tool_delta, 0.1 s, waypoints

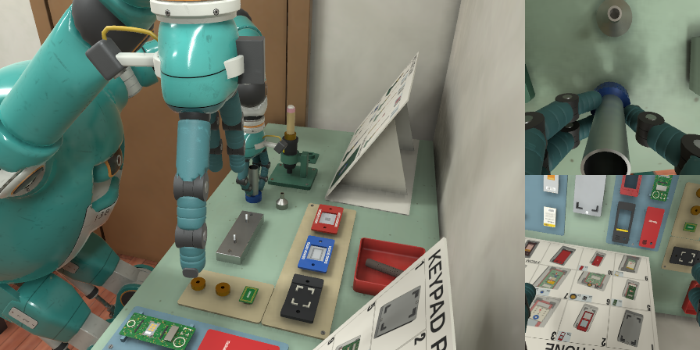R -45 195 308, 0 100 0, 9 0 100, 126, tips 0 -75 146, 12 74 147, -12 74 147. L -29 515 861, 0 100 0, -47 0 -88, 17, tips 0 17 146, 12 -17 147, -12 -17 147. Base. Camera 552, -1 49 87, 100 1 0

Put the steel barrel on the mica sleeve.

R500500500 L500500466500501500483t500478490i500514493m500517493 B500500500
